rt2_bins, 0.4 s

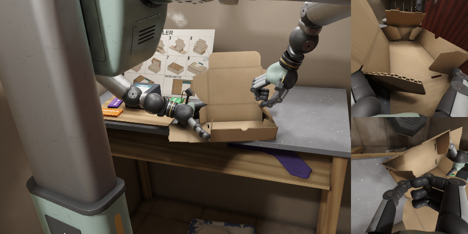R 453 -265 124, 1 44 -90, -24 87 42, 0, tips 0 3 143, 23 11 109, 0 11 108, -23 11 108. L 431 -99 34, 23 -93 -27, -97 -24 0, 126, tips 0 96 130, 23 -96 133, 0 -96 133, -23 -95 133. Base. Camera -510 -555 594, 75 49 -45, 51 -86 -9

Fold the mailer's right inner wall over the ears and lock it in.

0 131 123 134 128 128 128 254 128 126 129 128 128 128 128 128 128 128 128 128 128 128 128 128 128 128 0 128 129 127 128 128 127 128 127 127 128 127 127 128 128 128
